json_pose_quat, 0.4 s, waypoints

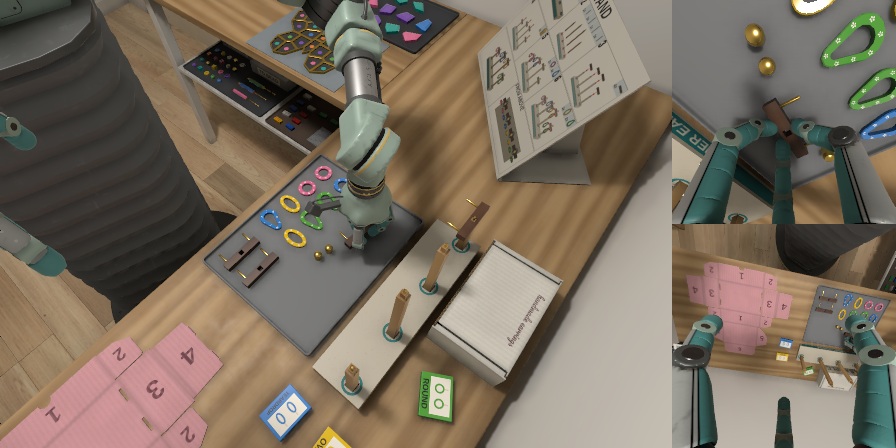R 452 23 436, 0 0 -100, 0 100 0, 142, tips 0 -82 147, 71 41 147, -71 41 147. L 424 408 21, 0 0 -100, -97 -24 0, 18, tips 0 18 147, 13 -9 146, -14 -9 146. Base. Camera 742 191 690, -46 23 -86, 50 87 -3
{"right": {"position": [0.452, 0.023, 0.436], "rotation": [0.001, 0.000, -1.000, 0.001], "gripper": 0.142, "thumb": [0.000, -0.082, 0.147], "index": [0.071, 0.041, 0.147], "middle": [-0.071, 0.041, 0.147]}, "left": {"position": [0.424, 0.408, 0.021], "rotation": [0.000, -0.788, 0.616, -0.002], "gripper": 0.018, "thumb": [0.000, 0.018, 0.147], "index": [0.013, -0.009, 0.146], "middle": [-0.014, -0.009, 0.146]}, "base": [0.000, 0.000, 0.000]}

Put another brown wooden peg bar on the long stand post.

{"right": {"position": [0.452, 0.022, 0.436], "rotation": [0.000, 0.000, -1.000, 0.001]}, "left": {"position": [0.488, 0.424, 0.153], "rotation": [-0.011, -0.791, 0.612, 0.006], "gripper": 0.003, "thumb": [0.000, 0.007, 0.142], "index": [0.011, -0.003, 0.144], "middle": [-0.011, -0.002, 0.143]}}
